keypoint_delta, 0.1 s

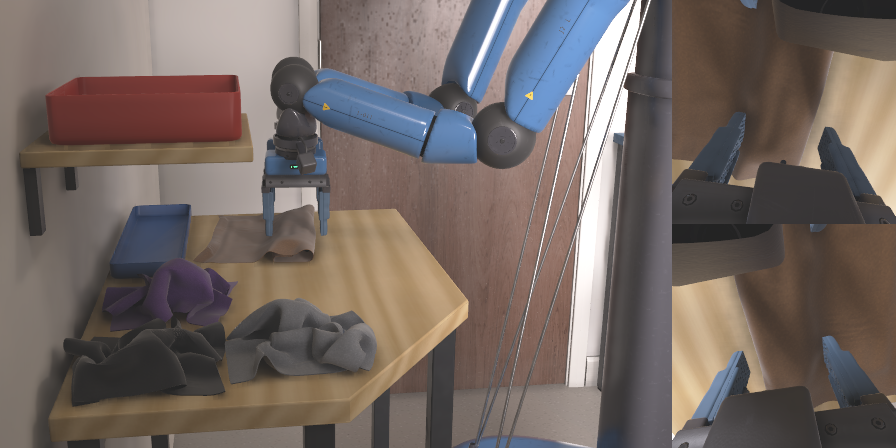R -71 365 1429, 1 100 -9, -100 0 -5, 76. L -65 365 1313, -1 100 9, 100 0 5, 76. Base. Camera 402, 0 27 96, 100 0 0

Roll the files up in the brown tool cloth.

R500507500499500500499499500 L500507500499501500499500500 B500500500
